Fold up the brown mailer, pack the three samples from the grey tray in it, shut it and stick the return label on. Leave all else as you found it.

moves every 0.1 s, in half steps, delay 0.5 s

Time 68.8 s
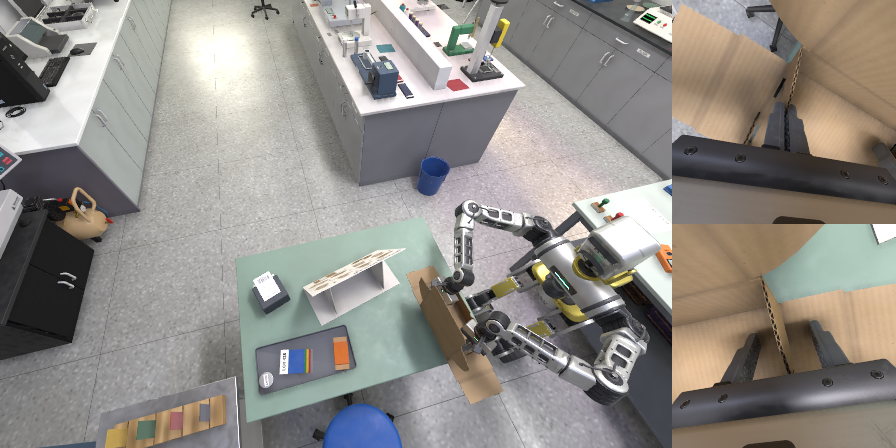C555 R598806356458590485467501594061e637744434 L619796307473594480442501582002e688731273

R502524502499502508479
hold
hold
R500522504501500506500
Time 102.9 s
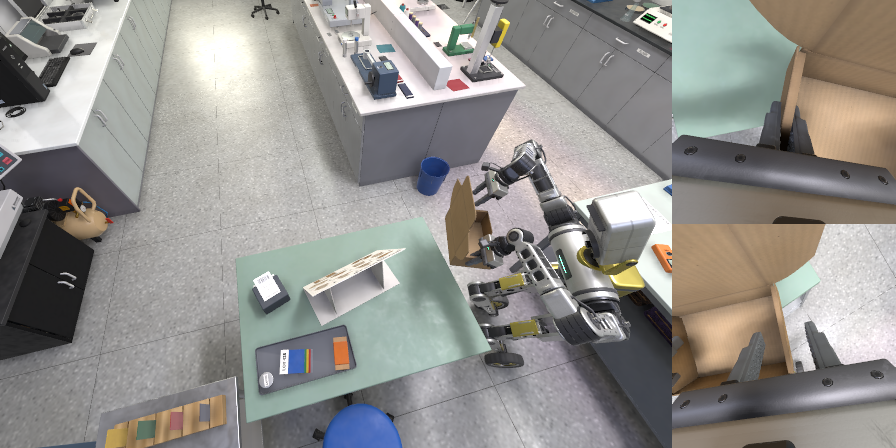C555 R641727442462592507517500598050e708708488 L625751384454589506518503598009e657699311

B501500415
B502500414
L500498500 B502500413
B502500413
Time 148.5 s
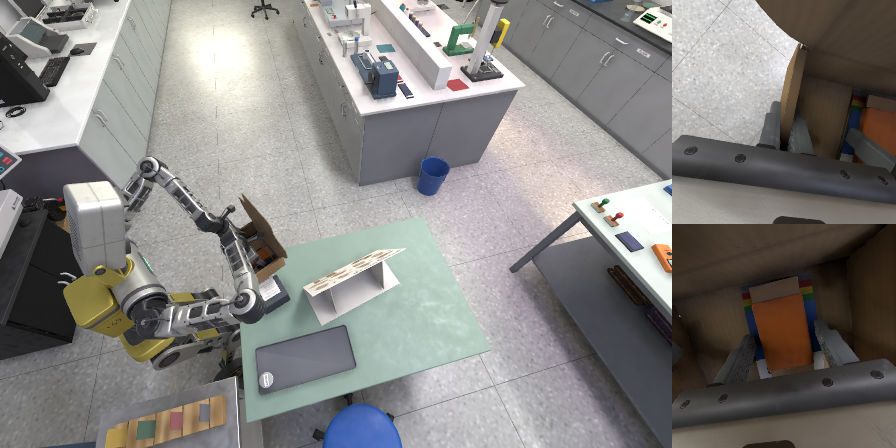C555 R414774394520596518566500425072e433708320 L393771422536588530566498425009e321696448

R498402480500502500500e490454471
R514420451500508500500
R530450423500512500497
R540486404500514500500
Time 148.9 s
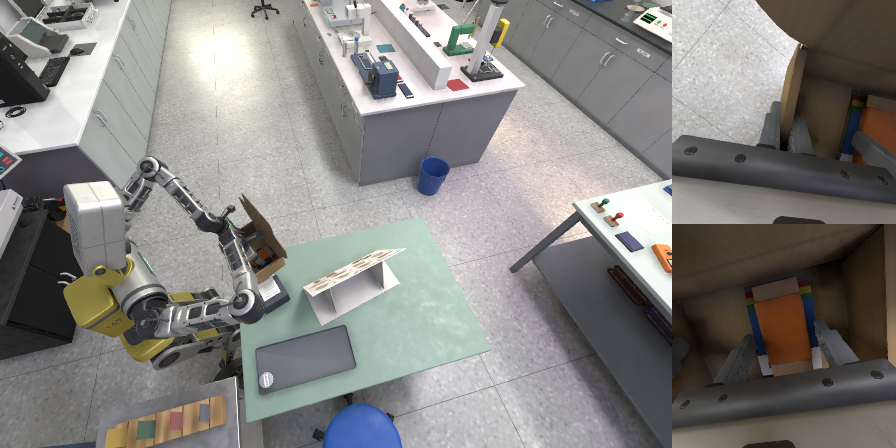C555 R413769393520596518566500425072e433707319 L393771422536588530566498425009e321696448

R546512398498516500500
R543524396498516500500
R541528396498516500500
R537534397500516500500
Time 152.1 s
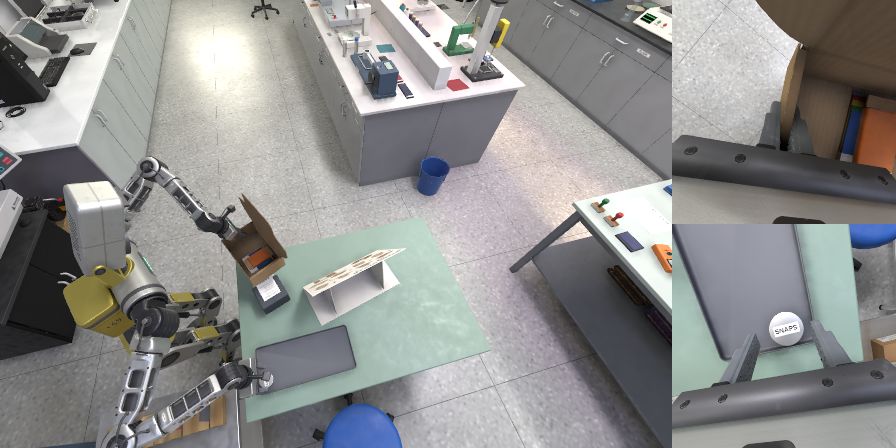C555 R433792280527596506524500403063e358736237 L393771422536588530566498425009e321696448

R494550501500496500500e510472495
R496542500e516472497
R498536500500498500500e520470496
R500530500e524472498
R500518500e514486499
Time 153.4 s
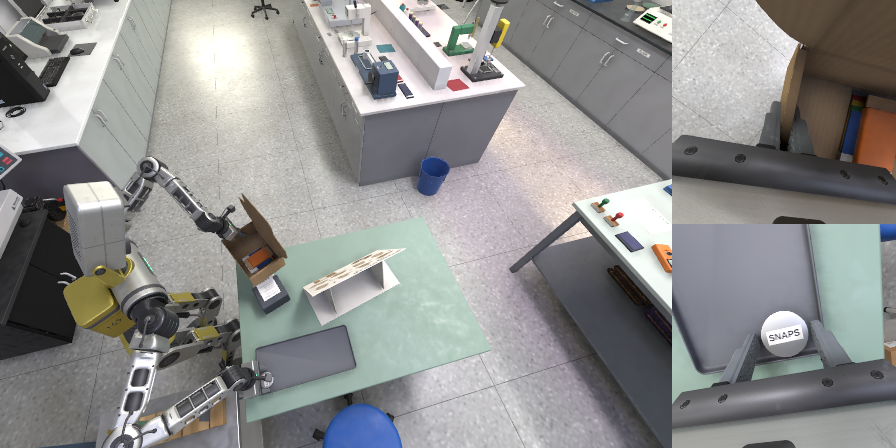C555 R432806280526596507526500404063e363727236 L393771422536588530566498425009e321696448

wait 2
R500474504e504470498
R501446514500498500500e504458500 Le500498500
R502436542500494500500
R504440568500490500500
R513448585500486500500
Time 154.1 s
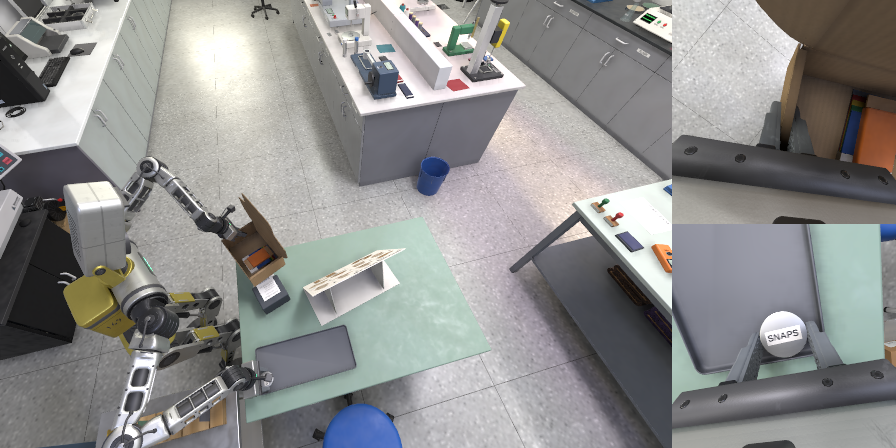C555 R432806280526596507526500404053e363727236 L393771422536588530566498425009e321696448

R522456594500486500500
R526456600502486500500
R522454598502488500500e599514530
R513460581500490500500
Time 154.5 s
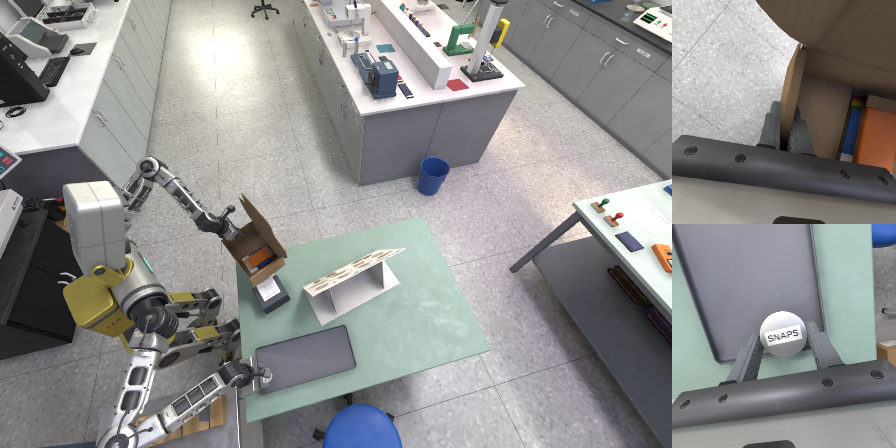C555 R432797284526596508528500404053e365722236 L393772422536588530566498425009e321696448

R505468562500494500500
R501470554500494500500
R500470552500494500500
R496472550500496500500
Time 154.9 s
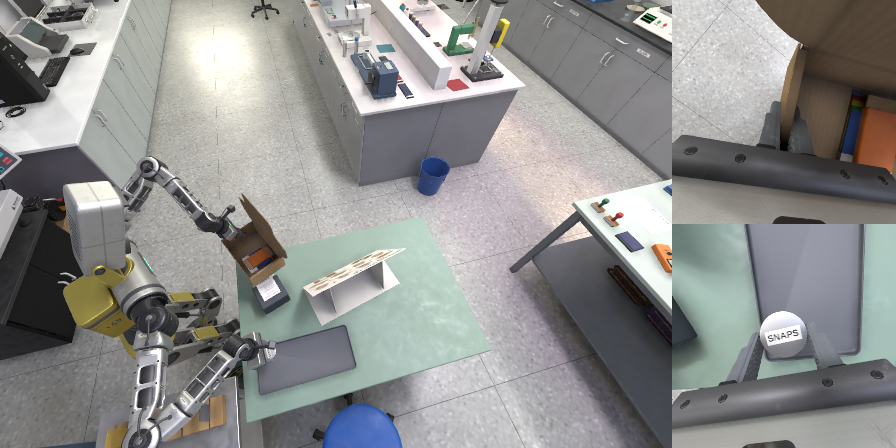C555 R436786304525596510538500407053e382722239 L393771422536588530566498425009e321696448

R492470549502496500500
R490468549502496500500
R488468553500494500500
R477458566500494500500
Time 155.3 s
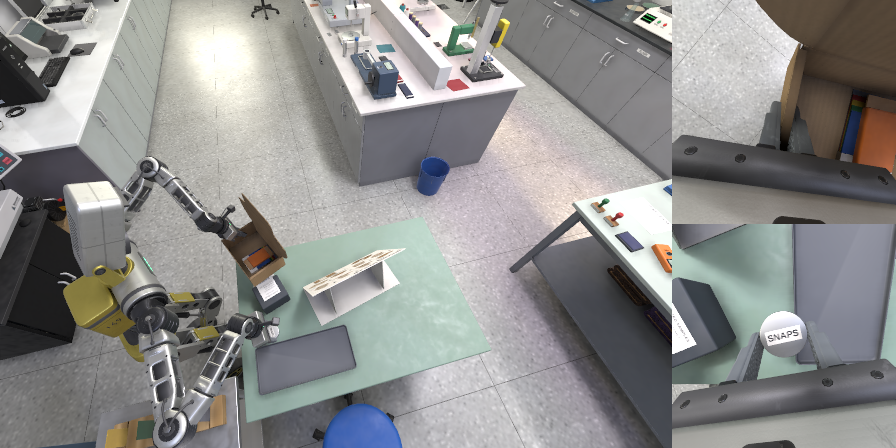C555 R437779319525596512543500410053e397724245 L393771422536588530566498425009e321696448

R466444579500492500500
R459442588500490500500
R459446590500490500500e566470597
R462454592500490500500
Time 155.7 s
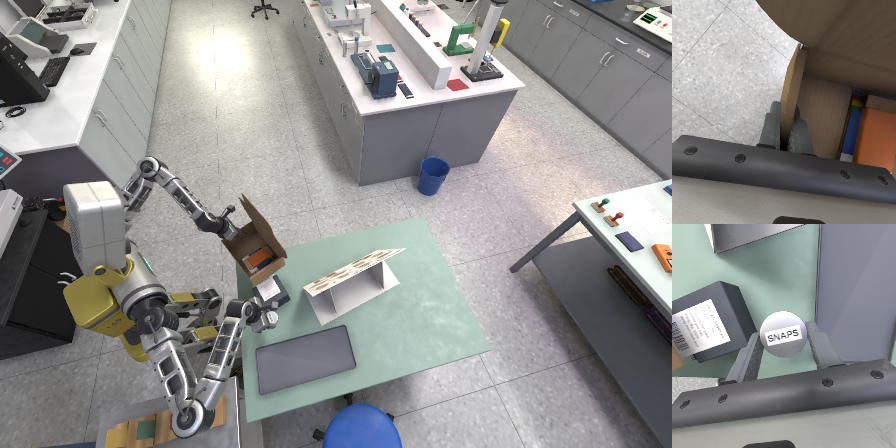C555 R436772330525596513546500411053e407723252 L393771422536588530566498425009e321696448

R464462595500488500500
R458474598500488500500
R452480600502488500500
R448486599502486500500e518474613
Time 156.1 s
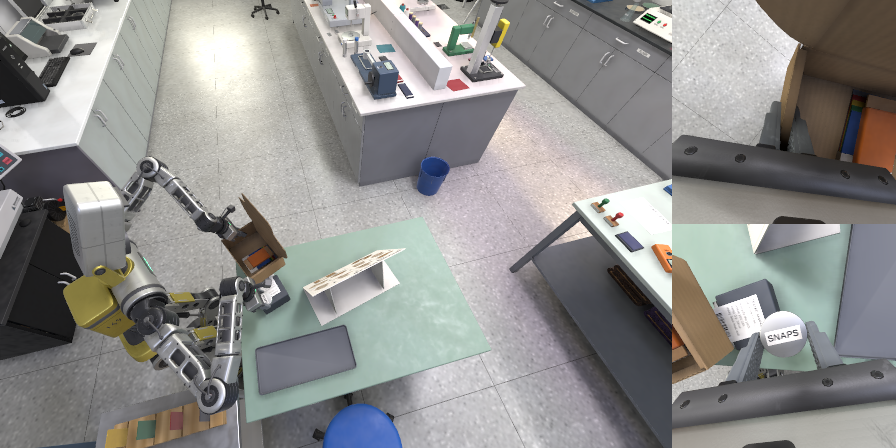C555 R429762346524596514551500414053e421721267 L393771422536588530566498425009e321696448

R450494595502486500500e507476608
R465518583502490500500e501490588
R483542566500494502500
R502560542500496502500
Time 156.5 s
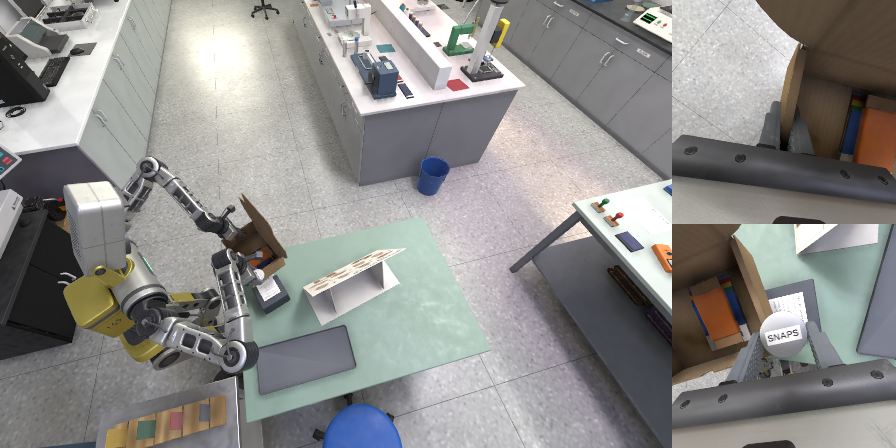C555 R421753366523596515558499418053e432714291 L393771422536588530566498425009e321696448

R510566521 L500498498
R511558507e504540502
R506546501
R502532500
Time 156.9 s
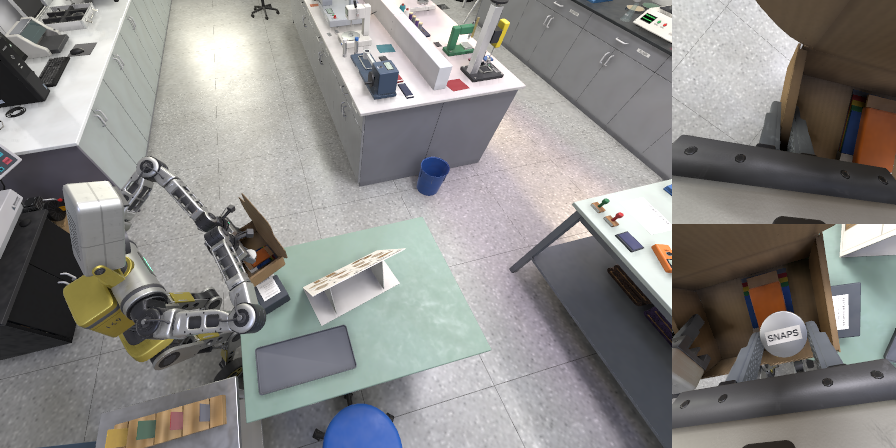C555 R411753386522596518565500424053e434709314 L393771422536588530566498425009e321695448

R500522500
R500510500
R500504498
hold
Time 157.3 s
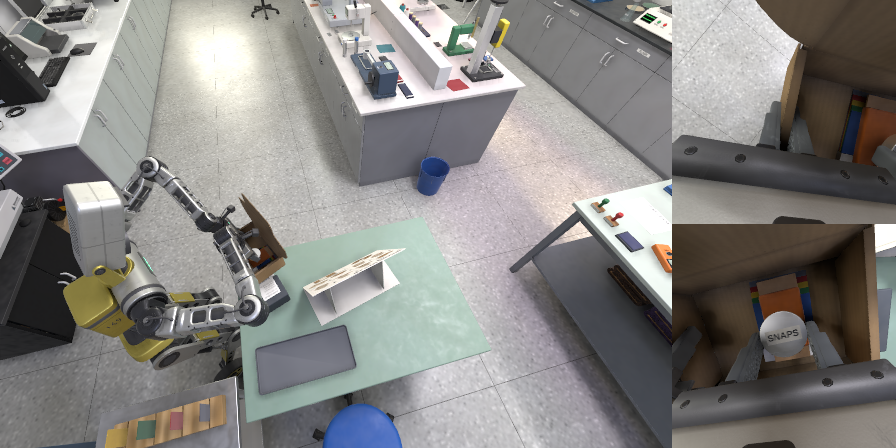C555 R412766392520596518566500425053e435716319 L393771422536588530566498425009e321696448

hold
R500500500500500500516
hold
hold
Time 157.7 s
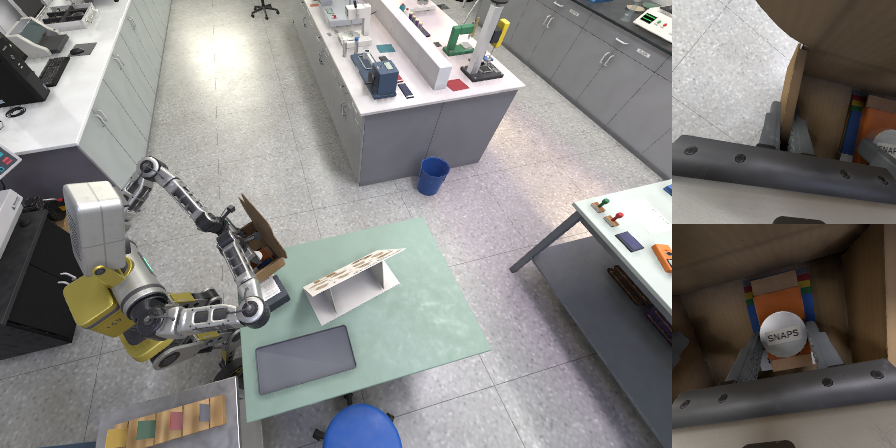C555 R412771392520596518566500425053e435719319 L393771422536588530566498425009e321695448

hold
R500496500
R498476498
R496452496
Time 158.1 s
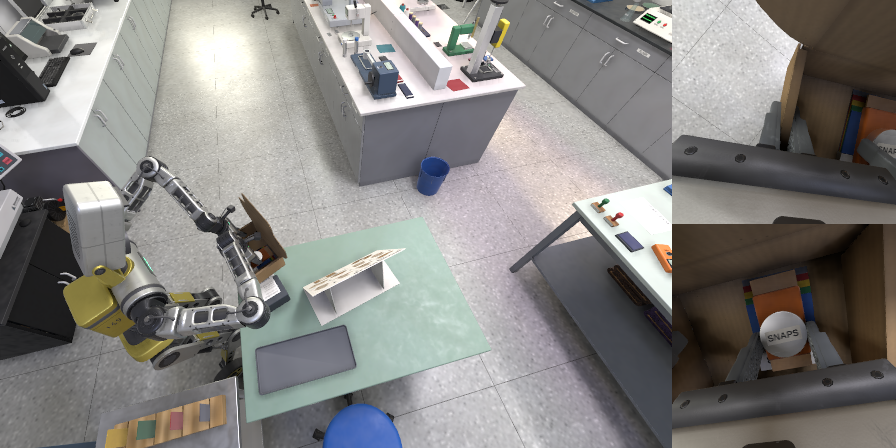C555 R412771392520596518566500425061e435719318 L393771422536588530566498425009e321696448

R496426494
R499412488500500498494
R518418472502500496500
R540436454505500494493
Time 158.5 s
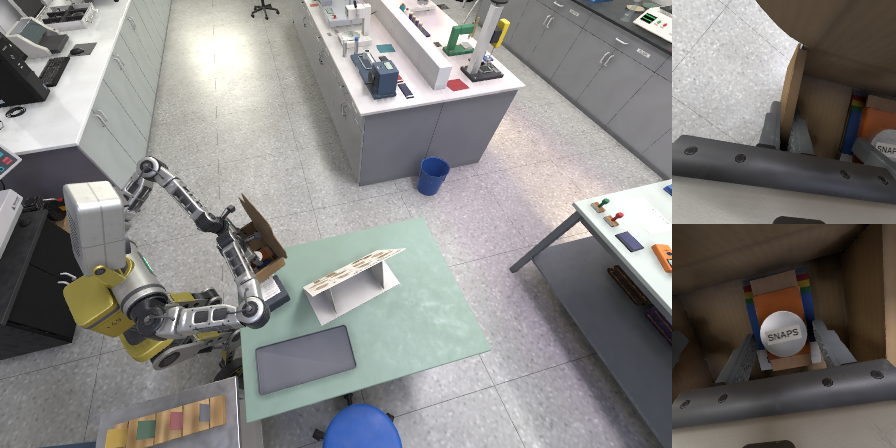C555 R412770392520596518566500425069e435719318 L393771422536588530566498425009e321695448

R561462443507500493500
R569484438507500493495
R562496447505500494500
R547498460503500494500
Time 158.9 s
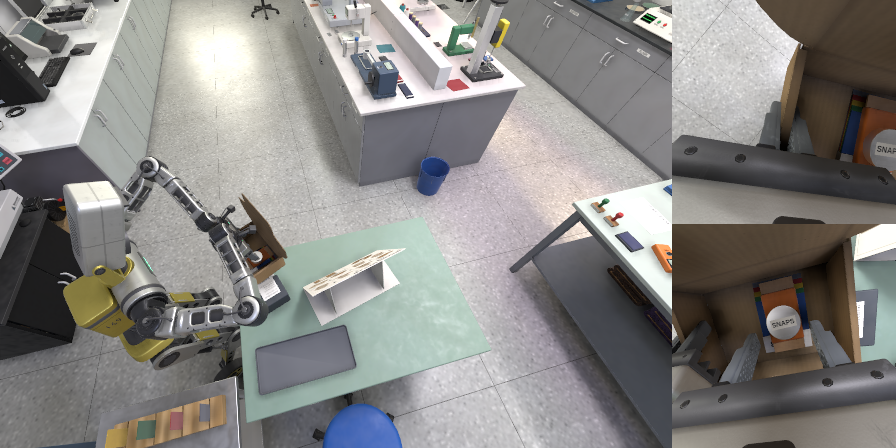C555 R412754390521596519566500425063e435713318 L393771422536588530566498425009e321695448

R526498478
hold
hold
hold
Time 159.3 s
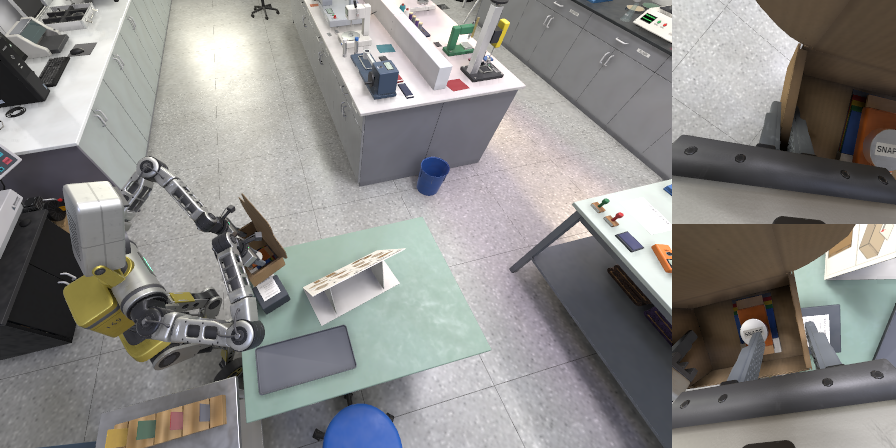C555 R425747378526594524566501425051e434712301 L393771422536588530566498425009e321696448

hold
hold
B500500504
B500500510
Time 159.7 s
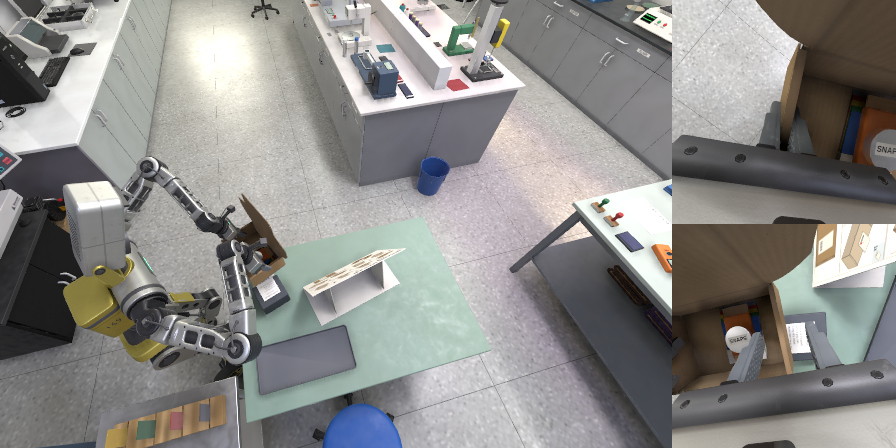C555 R429747374528593525566500425051e433714293 L393771422536588530566498425009e321695448

B500500519
B500500527
B500500534
R498500502 L498498500 B500500541
B500500548
B500500554
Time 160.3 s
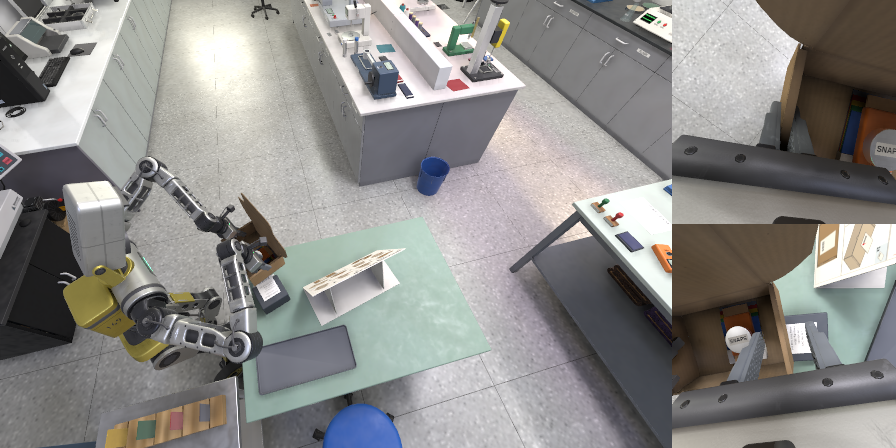C555 R429747376527593525568500426051e434714297 L392771424536588530568498426009e318695448

L500498502 B500500560
B500500565
B500500570
B500500574
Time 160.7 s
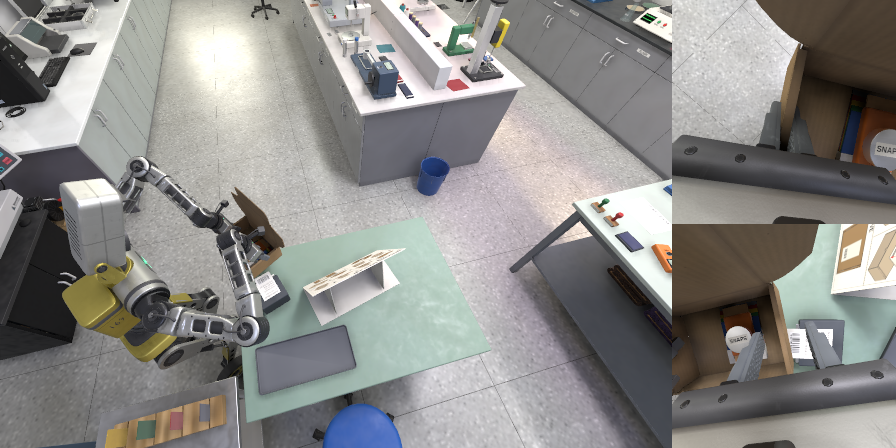C555 R425747387525593528574500433051e438714307 L384771430533588534574498433009e309695448

B500500578
B500500581
R498500500 B500500583
B500500584
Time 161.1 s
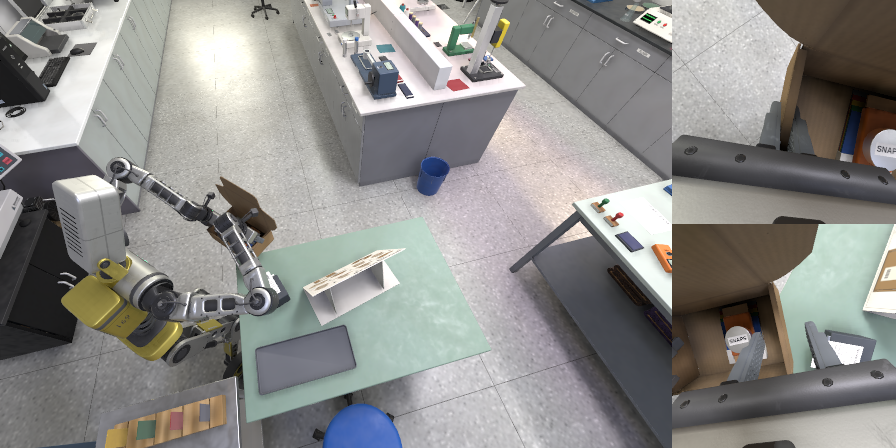C555 R415747406520593531585500447051e442714329 L367771442526588539585498447009e291695446

B500500585
R500500500 L500498498 B500500584
B500500583
B500500582
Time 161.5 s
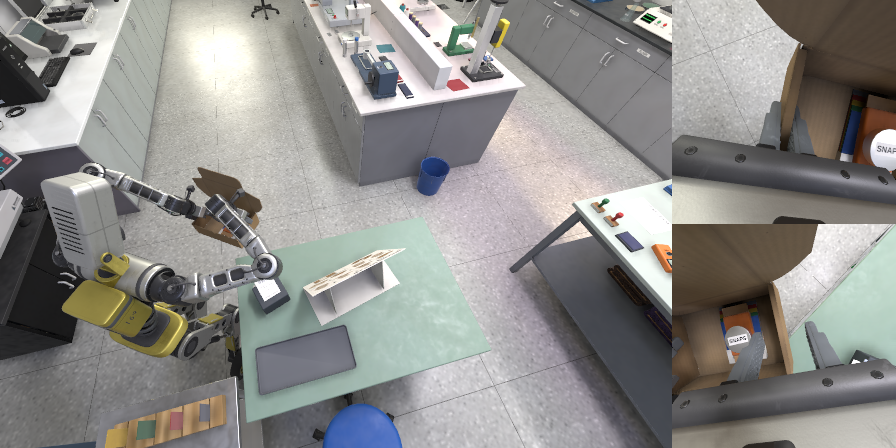C555 R398747427512593535595500467051e441714359 L342771452517588544595498468009e267695438

B500500580
B500500577
B500500573
B500500569
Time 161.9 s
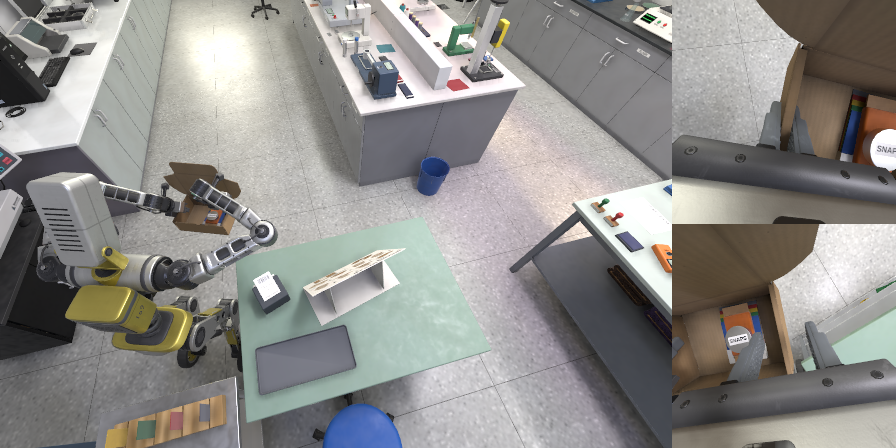C555 R373747446503593537600500492051e432714391 L314771455505588546600498492009e244695423

B500500563
R502500500 B500500558
B500500552
B500500546
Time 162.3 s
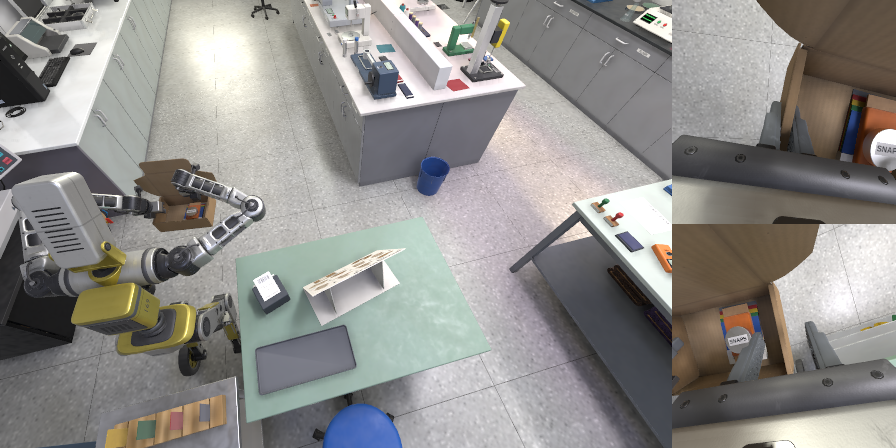C555 R344747458493593536598500519051e413714423 L284771451493588546598498519009e224695400

B500500538
B500500531
R502500500 L502500502 B500500524
B500500516
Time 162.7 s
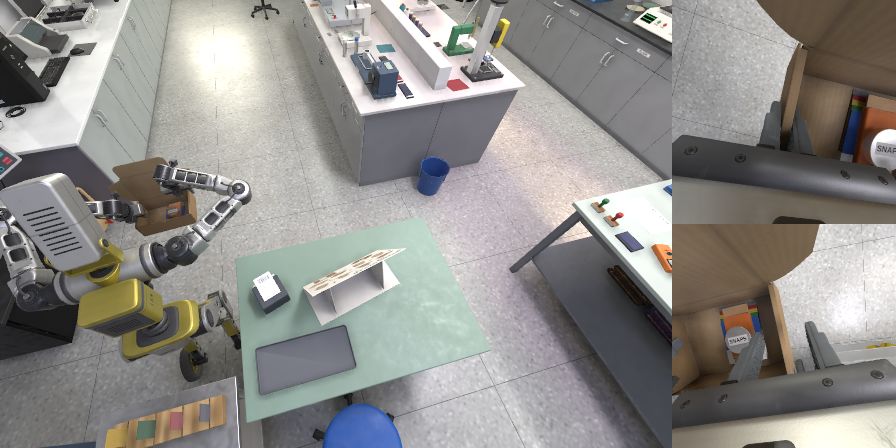C555 R324747461487593535594500535051e401714436 L266771445485588544594498535009e216695387

R502500500 B500500508
L502498500 B501500501
B505500494
B511500489
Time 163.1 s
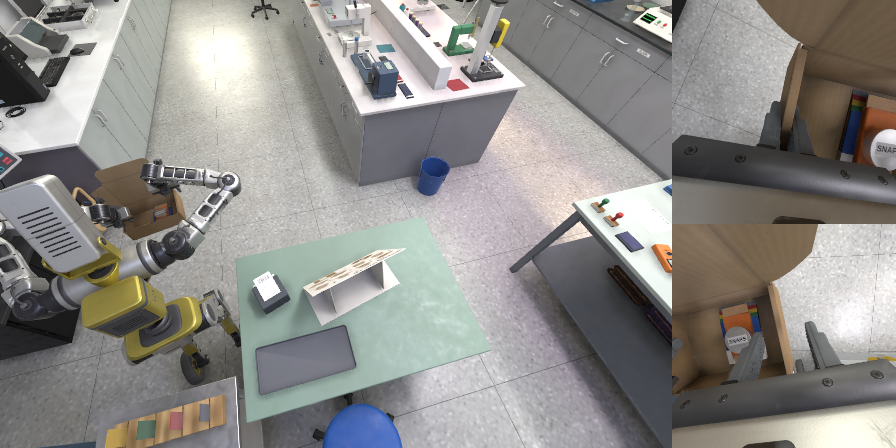C555 R310747462483593533589500546051e389714446 L254771439480588542589498546009e212695375

B517500483
B522500478
R502500500 L502500502 B527499472
B531499467
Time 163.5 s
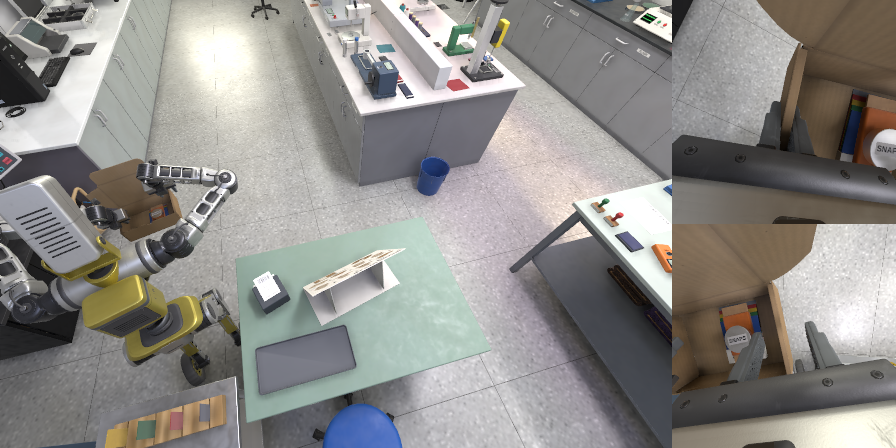C555 R306747462482593532588500548051e386714448 L251771437479588542587498549009e211696372

B536499462
B541498458
B546498453
L502498502 B550498448
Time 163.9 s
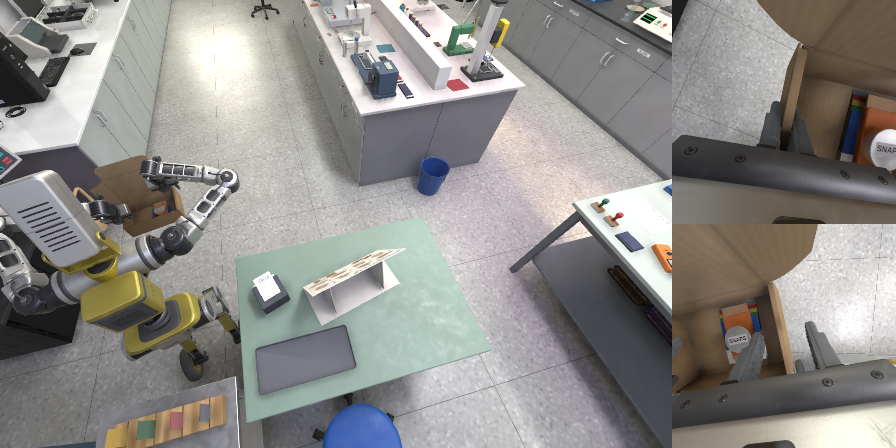C555 R309747468484593533590500544051e388714450 L253771445481588543590498544009e209695383

B554497444
L502498500502502498500 B558497441
R502500502 B561496437
B564496434
